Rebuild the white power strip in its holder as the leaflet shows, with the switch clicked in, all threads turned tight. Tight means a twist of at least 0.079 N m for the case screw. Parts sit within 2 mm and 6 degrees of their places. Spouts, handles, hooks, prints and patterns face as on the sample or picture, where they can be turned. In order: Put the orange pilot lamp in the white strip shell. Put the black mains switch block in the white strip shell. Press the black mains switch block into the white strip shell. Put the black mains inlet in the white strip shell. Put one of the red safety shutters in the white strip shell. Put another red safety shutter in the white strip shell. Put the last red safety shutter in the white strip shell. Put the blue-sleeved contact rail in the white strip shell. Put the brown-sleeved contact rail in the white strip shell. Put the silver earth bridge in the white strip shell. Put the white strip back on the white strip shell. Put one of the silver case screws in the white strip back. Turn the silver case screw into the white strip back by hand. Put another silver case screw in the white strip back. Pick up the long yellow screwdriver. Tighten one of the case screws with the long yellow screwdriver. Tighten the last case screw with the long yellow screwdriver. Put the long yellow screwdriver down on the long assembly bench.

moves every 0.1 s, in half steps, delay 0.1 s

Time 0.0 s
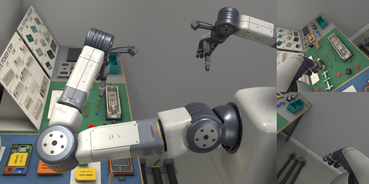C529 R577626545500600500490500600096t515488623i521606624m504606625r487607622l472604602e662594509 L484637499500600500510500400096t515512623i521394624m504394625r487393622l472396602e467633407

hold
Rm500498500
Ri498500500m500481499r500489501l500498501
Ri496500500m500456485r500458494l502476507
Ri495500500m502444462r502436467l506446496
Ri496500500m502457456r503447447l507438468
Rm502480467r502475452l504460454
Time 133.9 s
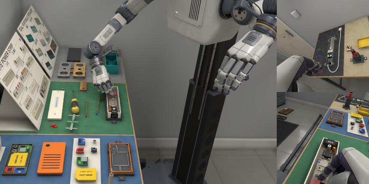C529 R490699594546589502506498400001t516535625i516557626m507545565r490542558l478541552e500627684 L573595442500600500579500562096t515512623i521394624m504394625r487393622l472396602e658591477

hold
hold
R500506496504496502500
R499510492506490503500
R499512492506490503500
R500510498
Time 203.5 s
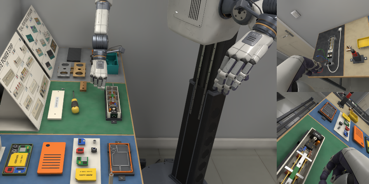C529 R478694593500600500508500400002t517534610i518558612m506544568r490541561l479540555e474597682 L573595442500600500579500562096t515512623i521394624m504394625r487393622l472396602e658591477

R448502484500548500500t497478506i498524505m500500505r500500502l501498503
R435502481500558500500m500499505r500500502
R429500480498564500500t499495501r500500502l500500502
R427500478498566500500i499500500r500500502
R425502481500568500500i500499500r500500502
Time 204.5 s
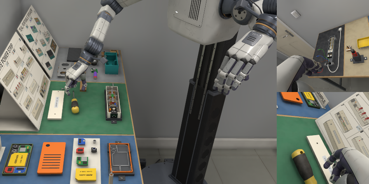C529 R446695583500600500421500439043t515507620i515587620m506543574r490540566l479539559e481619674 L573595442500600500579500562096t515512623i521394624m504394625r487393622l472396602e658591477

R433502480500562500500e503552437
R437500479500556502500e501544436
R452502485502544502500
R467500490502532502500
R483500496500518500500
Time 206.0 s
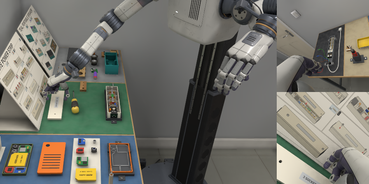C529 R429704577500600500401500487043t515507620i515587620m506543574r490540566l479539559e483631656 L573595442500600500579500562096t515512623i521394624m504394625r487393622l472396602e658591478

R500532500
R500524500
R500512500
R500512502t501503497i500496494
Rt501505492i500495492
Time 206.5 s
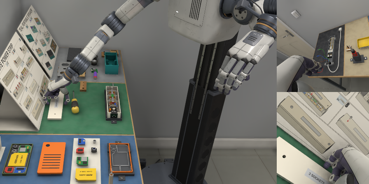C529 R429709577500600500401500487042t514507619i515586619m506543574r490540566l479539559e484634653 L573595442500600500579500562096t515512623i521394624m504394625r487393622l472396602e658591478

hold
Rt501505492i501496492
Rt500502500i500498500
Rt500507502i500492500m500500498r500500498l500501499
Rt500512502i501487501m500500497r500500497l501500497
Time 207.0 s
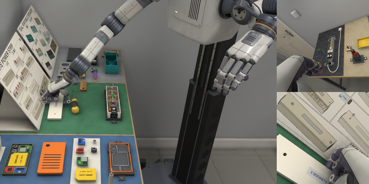C529 R429710577500600500401500487036t515511612i515582611m506543574r490540566l479539559e485634653 L573595442500600500579500562096t515512623i521394624m504394625r487393622l472396602e658591478

Rt501515500i502485498
Rt501515497i502486496m500500497r500500497l501500497
Rm500500497r500500497l500500497
Rm500500497
Rm500500497r500500497l500500498
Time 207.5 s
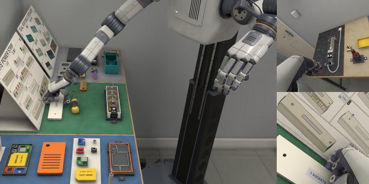C529 R429710577500600500401500487034t515512613i515580612m506543569r491540561l479539555e485634653 L573595442500600500579500562096t515512623i521394624m504394625r487393622l472396602e658591478

hold
Rm500500497r500501497l500501498
hold
Rm500500497
Rm500501498r499501499l500501499
hold
R500492500
R500480500m500501499r500501499l500501499
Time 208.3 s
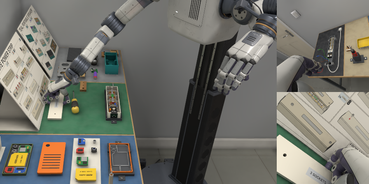C529 R429710577500600500401500487034t515513613i515580612m506544564r490541557l478541552e485634653 L573595442500600500579500562096t515512623i521394624m504394625r487393622l472396602e658591478

R504462502
R512442503e487480526
R529440505e490480531
R549454506e500486532
R576478509e516500532
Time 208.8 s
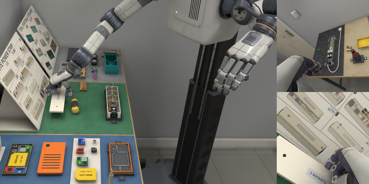C529 R432699578500600500401500487035t515513613i515580612m506545563r490542556l478542551e483631657 L573595442500600500579500562096t515512623i521394624m504394625r487393622l472396602e658591477

R596492513e526506533
R609500516500502500500e532510535
R615500517
R617500517
R617500517
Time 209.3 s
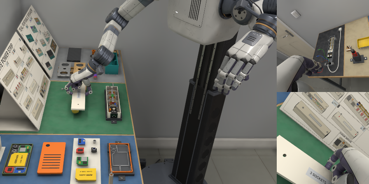C529 R456698581499600500401499488035t515513613i515580612m506545563r490542556l478542551e489632665 L573595442500600500579500562096t515512623i521394624m504394625r487393622l472396602e658591477

R614502515
R614502515e540516515
R607500516e536514512
R594500513e533514508
R574500510
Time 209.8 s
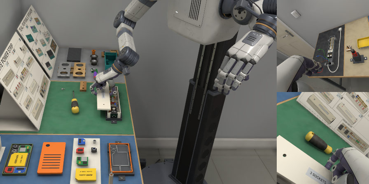C529 R483698585499600500401499488035t515513613i515580612m506545563r490542556l478542551e499636671 L573595442500600500579500562096t515512623i521394624m504394625r487393622l472396602e658591477

R549500506
R527500505
hold
hold
R500500500
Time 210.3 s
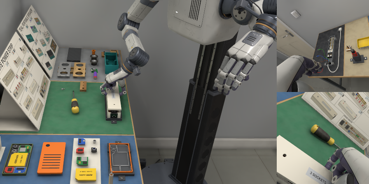C529 R492698587500600500401500488035t515513613i515580612m506545563r490542556l478542551e503638672 L573595442500600500579500562096t515512623i521394624m504394625r487393622l472396602e658591477

R500500500500502500500
hold
hold
R500506500498500498500
R500510500
R500512500
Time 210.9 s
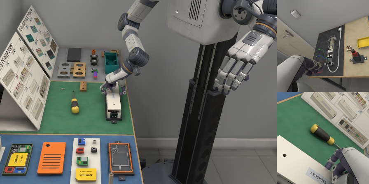C529 R492698587500600499401500489035t515513613i515580612m506545563r490542556l478542551e504638672 L573595442500600500579500562096t515512623i521394624m504394625r487393622l472396602e658591477

R500510500
R500508500
R500506500
R500504500
R500504500
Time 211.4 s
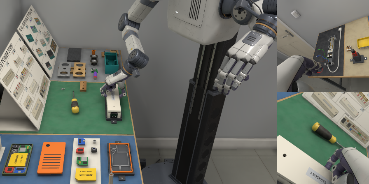C529 R492700586501600499401500489035t515513613i515580612m506545563r490542556l478542551e504638672 L573595442500600500579500562096t515512623i521394624m504394625r487393622l472396602e658591477

hold
R500502500
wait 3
Rt501508499i501493499
Rt499500500i500499500
Rt500498504i500502504
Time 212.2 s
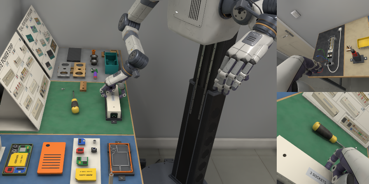C529 R492701587501600499401500489035t515513613i515580612m506545563r490542556l478542551e504639672 L573595442500600500579500562096t515512623i521394624m504394625r487393622l472396602e658591477

Rt500496507i500504507
Rt500496509i500503509m500499503r500499502l500499501
Rt500496506i500505507m500499507l501497503
Rt500498502m500498507r500499506l501498505
Rt500499500m500499507r500499504
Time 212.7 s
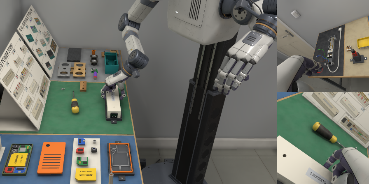C529 R492701586501600499401500489044t514506622i515587622m506544567r490541558l478540553e504638672 L573595442500600500579500562096t515512623i521394624m504394625r487393622l472396602e658591477

Rt500499499i500501500m500500505l500500503
Rr500500502l500501503
R500494500t499499500r500500502
R500482500m500500501r500500502l500500502
R500468500r500500502
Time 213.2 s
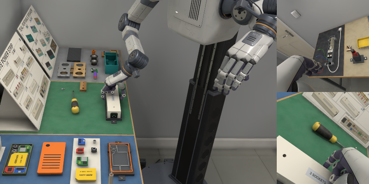C529 R492701587501600499401500489045t514505621i515588623m506544573r490540563l478540557e504638672 L573595442500600500579500562096t515512623i521394624m504394625r487393622l472396602e658591477

R500454500r500500502l500500501
R500458500r500500502l501500501e486490504
R500474500e488494501
hold
hold
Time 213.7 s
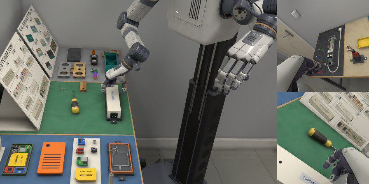C529 R492692587501600499401500489045t513505622i515588623m506543574r490540566l479540559e502637672 L573595442500600500579500562096t515512623i521394624m504394625r487393622l472396602e658591477

hold
R499500510498500500500t502502497i500496494
R499502522t502509491i501488485
R500502548496500500500t502512485
R498504571494498499500t501511488i501491491
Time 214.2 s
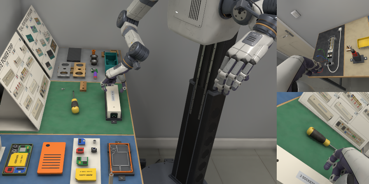C529 R492693589500600498401500489035t515511617i515579613m506543574r490540566l479540559e502636674 L573595442500600500579500562096t515512623i521394624m504394625r487393622l472396602e658591477

R497506595492498499500t501509492i501491497
R497506609490498499500t501508497i501489499
R498506617490500499500t502510499i501495500
R496506621490500499500t501508500i501495500e465370564
R496508617490500499500t499498500i500498499
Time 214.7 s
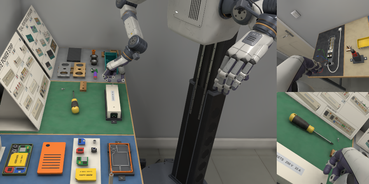C529 R491694613501600491401500488014t517526606i517567608m506543574r490540566l479540559e499615693 L573595442500600500579500562096t515512623i521394624m504394625r487393622l472396602e658591477

R496508617492498499500t499496500i500497500
R498506605492498499500t500499500i500499500
R496504589494500499500t501503500
R497504563496500498500t501504500
R498502538t500502499i500497499
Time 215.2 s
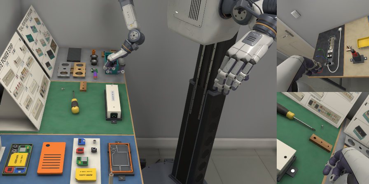C529 R490695639502599484401500487012t517527606i518565608m506543574r490540566l479540559e490587700 L573595442500600500579500562096t515512623i521394624m504394625r487393622l472396602e658591477

R500502518498500500500t500506498i501493498m500500498r500500498l500500498
Rt500501499i500498499m500500501r499500500l500499500
Rt500501501i499502501m500500501r500500501
R500500500i499504501
Rl500500501
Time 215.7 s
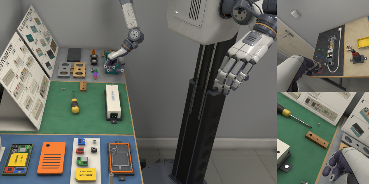C529 R490696641502598483401500487008t517530606i518563607m506543574r490540566l479539559e489585700 L573595442500600500579500562096t515512623i521394624m504394625r487393622l472396602e658591477

R500504498
R500512496
R499528492500500502500
R496544486499500506500
R496554484499500506500
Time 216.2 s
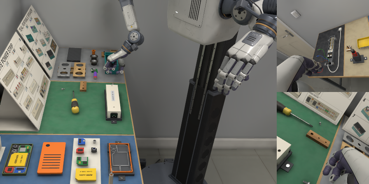C529 R490700640501598483401498487009t517530607i518565607m506543574r490540566l479539560e492591701 L573595442500600500579500562096t515512623i521394624m504394625r487393622l472396602e658591477

R496554484499498506500
R499546488500498504500
R499536492
R500526496500500502500
R500518498
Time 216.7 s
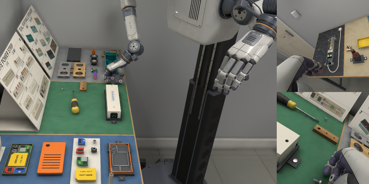C529 R489711637498598482401495486009t517530607i518565607m506543574r490540566l479539560e499602700 L573595442500600500579500562096t515512623i521394624m504394625r487393622l472396602e658591477

R500510500
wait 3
Rt500499500
hold
hold
R500502500
hold
Rt500505500i500495500
hold
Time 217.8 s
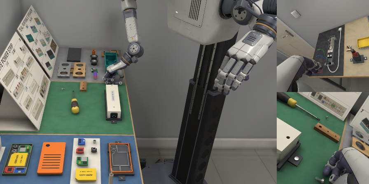C529 R489712637497598482401495486009t517529606i518564608m506543574r490540566l479539560e499603700 L573595442500600500579500562096t515512623i521394624m504394625r487393622l472396602e658591477

hold
Ri500495500
Ri501495500
Rt500502500i501495500
Rt500503500i501495500
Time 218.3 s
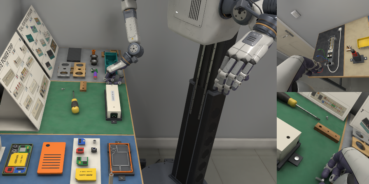C529 R489712637497598482401495486001t517534606i519556608m506543574r490540566l479539560e499603700 L573595442500600500579500562096t515512623i521394624m504394625r487393622l472396602e658591477

Rt500503500i500495500
Rt500499499i500499499
R500502500t500501499i500499498m500500498r500500498l500501498
Rm500500497r500500497
Rt500503499i500497499l501500497
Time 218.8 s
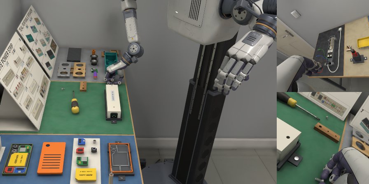C529 R489712637497598482401495486000t517535606i519555607m506543573r490540565l478540558e499603700 L573595442500600500579500562096t515512623i521394624m504394625r487393622l472396602e658591477

Rm500500497r500500497l501500498
Rm500500497l500500498
Rr500501498
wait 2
R500500500
R500496500
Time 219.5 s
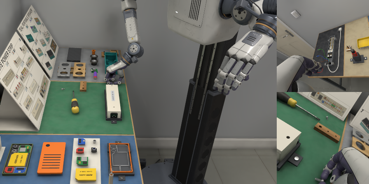C529 R489712637497598482401495486000t517535606i519554608m506543569r490541562l478540556e499603700 L573595442500600500579500562096t515512623i521394624m504394625r487393622l472396602e658591477

R500490500
R500484500
R500470498500498500500
R500458496502494500500
R495440491506486501500
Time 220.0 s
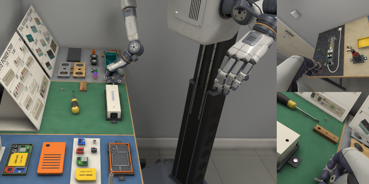C529 R489708637498598482401495485000t517535606i519554608m506543569r490541562l478540556e497599701 L573595442500600500579500562096t515512623i521394624m504394625r487393622l472396602e658591477

R492432483510474503500
R491444473517460504500
R490466467521450504500
R488486463521444508500
R488496463521440510500
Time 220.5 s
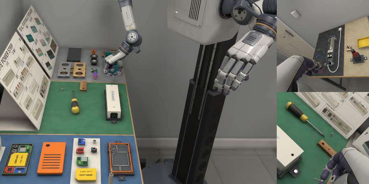C529 R487696632498600494410496457000t517535606i519554608m506543569r490541562l478540556e490589699 L573595442500600500579500562096t515512623i521394624m504394625r487393622l472396602e658591477

R490500463519438512500
R490500463518440514500
R490500463518440516500
R490502463516440518500
R490500465514440520500
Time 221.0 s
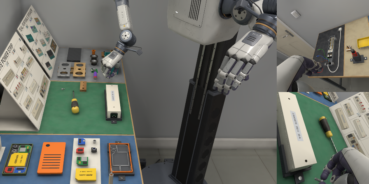C529 R484696624487599507442498418000t517535606i519554608m506543569r490541562l478540556e488591698 L573595442500600500579500562096t515512623i521394624m504394625r487393622l472396602e658591477

R490500467511438523500
R492500467509438523500
R492502467507440521500
R493502471505446522500
R491502477504454518500
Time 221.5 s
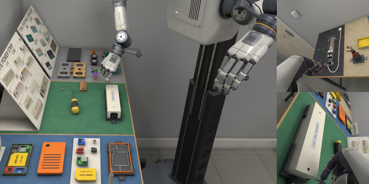C529 R481696615466594503490499401000t517535606i519554608m506543569r490541562l478540556e487593696 L573595442500600500579500562096t515512623i521394624m504394625r487393622l472396602e658591477

R494500483502468514500
R495500489501478508500
hold
hold
hold
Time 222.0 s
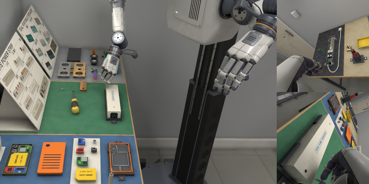C529 R480696612458591496511500401000t517535606i519554608m506543569r490541562l478540556e487593696 L573595442500600500579500562096t515512623i521394624m504394625r487393622l472396602e658591477

R504500500
R508502499498500502500
R514502500498500504500
R518504502498500504500
R522504501498500504500
R526506501499500506500
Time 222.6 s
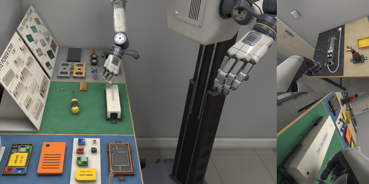C529 R482696612456590495511500401000t517535606i519554608m506543569r490541561l478540556e488594696 L573595442500600500579500562096t515512623i521394624m504394625r487393622l472396602e658591477

R522504501
R514504500501500506500
R506504499500500514500
R502506500499500522500
R500504502497500529500e516526500
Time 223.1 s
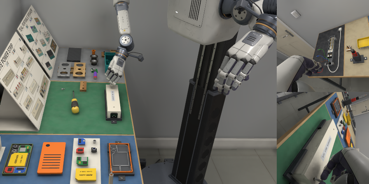C529 R486697612449586494511500401000t517535606i519554608m506543569r490541561l478540556e491599697 L573595442500600500579500562096t515512623i521394624m504394625r487393622l472396602e658591477

R500504502496500533500
R504502500495500543500
R510502499494500551500
R510502501495500557500
R510502501494500555500
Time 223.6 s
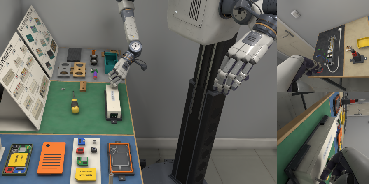C529 R486697612424564491511500401000t517535606i519554608m506543569r490541561l478540556e499610697 L573595442500600500579500562096t515512623i521394624m504394625r487393622l472396602e658591477

R508502501495500545500
R506502501496500533500
R502502500498500518500
hold
R500500500
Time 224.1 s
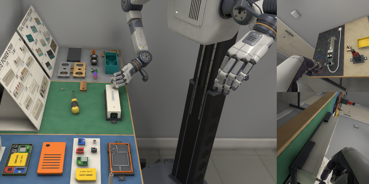C529 R487696612409539489511500401000t517535606i519554608m506543569r490541561l478540556e506617696 L573595442500600500579500562096t515512623i521394624m504394625r487393622l472396602e658591477

hold
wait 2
R502502502
R504502502
R504502502500500498500
R502500500501500492500t501502500
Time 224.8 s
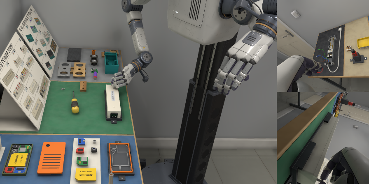C529 R487697612409539489511500401000t517535606i519554608m506543569r490541561l478540556e506617696 L573595442500600500579500562096t515512623i521394624m504394625r487393622l472396602e658591477

R502502500502500484500
R500502500503500475500
R500502498503500473500
R498502500501500478500t500502499i500498499
R500502500500500484500
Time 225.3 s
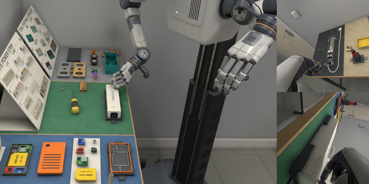C529 R488698612417554490511500401000t518537606i519552607m506543569r490541561l478540556e502613697 L573595442500600500579500562096t515512623i521394624m504394625r487393622l472396602e658591477

R500502500501500492500
hold
hold
hold
Rt500501500i500499500
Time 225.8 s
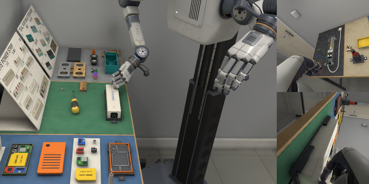C529 R488698612419557491511500401000t518537606i519552607m506543569r490541561l478540556e502612697 L573595442500600500579500562096t515512623i521394624m504394625r487393622l472396602e658591477

Rt501500500i500499500
Rt500498500i500502500
Rt500495501i499505500
Rt500492500i499511500m500500501r500500501l500500501
Rt500495500m500500502r500500502l500500502
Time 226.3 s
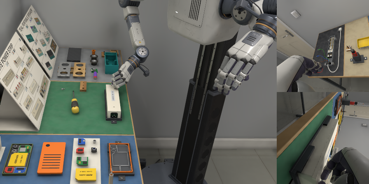C529 R488698612419557491511500401003t518532606i519557607m506543569r490541562l478540556e502612697 L573595442500600500579500562096t515512623i521394624m504394625r487393622l472396602e658591477

Rr500499503
Rm500500504r500499503
Rr500500502l501500502
Rm500500503r500500502
R500500500500500498500
R498500500499500494500
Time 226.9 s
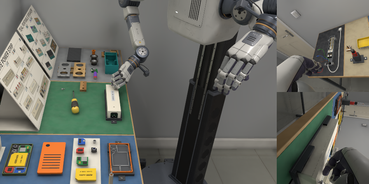C529 R488698612419557491511500401008t518530606i518564607m506543574r491540566l479539559e502612697 L573595442500600500579500562096t515512623i521394624m504394625r487393622l472396602e658591477

R498498500500500486500
R496498500503500475500
R496498500506500463500
R494498501506500451500
R494496501505500443500
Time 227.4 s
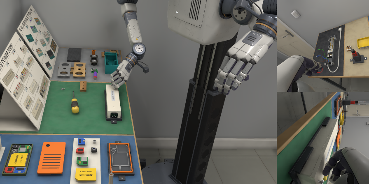C529 R488698613431572492511500401008t518530606i518564607m506543574r491540566l479540559e496605697 L573595442500600500579500562096t515512623i521394624m504394625r487393622l472396602e658591477

R494496499505500441500
R494496499507500439500
R496496500507500441500
R496496500506500447500
R498498500503500457500
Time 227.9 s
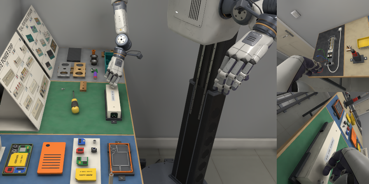C529 R488699613473596497511500401008t518530606i518564607m506543574r491540566l479540559e486593695 L573595442500600500579500562096t515512623i521394624m504394625r487393622l472396602e658591477

R496498500504502465500
R498500500503502471500
R498500500503500477500
R498500500502500484500
hold
